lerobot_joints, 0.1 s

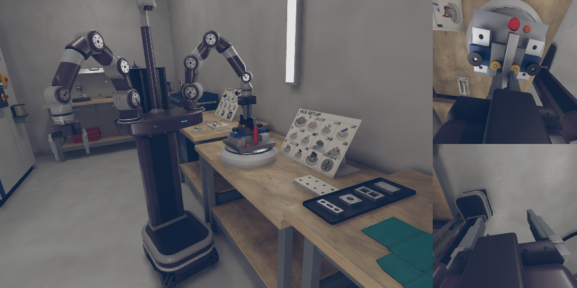R joints 54 13 27 102 0 39 -54, 270 -478 255, 0 0 -100, 0 -100 0, 94. L joints 46 5 29 112 -1 34 -57, 277 416 253, -1 0 -100, -21 -98 0, 15. Torso joints 730. Base. Camera 1330 -496 537, -80 52 -30, 56 83 -6
{"right_j1.pos": 54.3, "right_j2.pos": 12.5, "right_j3.pos": 27.0, "right_j4.pos": 102.0, "right_j5.pos": 0.0, "right_j6.pos": 38.6, "right_j7.pos": -54.3, "right_grip.pos": 100, "left_j1.pos": 46.0, "left_j2.pos": 5.4, "left_j3.pos": 29.1, "left_j4.pos": 111.6, "left_j5.pos": -1.1, "left_j6.pos": 34.1, "left_j7.pos": -57.1, "left_grip.pos": 16, "t1.pos": 730.1, "forward.pos": 0.0, "left.pos": 0.0, "turn_left.pos": 0.0}

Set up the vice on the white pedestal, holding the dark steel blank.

{"right_j1.pos": 54.4, "right_j2.pos": 12.6, "right_j3.pos": 27.1, "right_j4.pos": 101.9, "right_j5.pos": 0.0, "right_j6.pos": 38.5, "right_j7.pos": -54.4, "right_grip.pos": 100, "left_j1.pos": 45.9, "left_j2.pos": 5.5, "left_j3.pos": 29.3, "left_j4.pos": 111.7, "left_j5.pos": -1.1, "left_j6.pos": 33.6, "left_j7.pos": -57.1, "left_grip.pos": 0, "t1.pos": 730.5, "forward.pos": 0.0, "left.pos": -0.1, "turn_left.pos": 0.0}
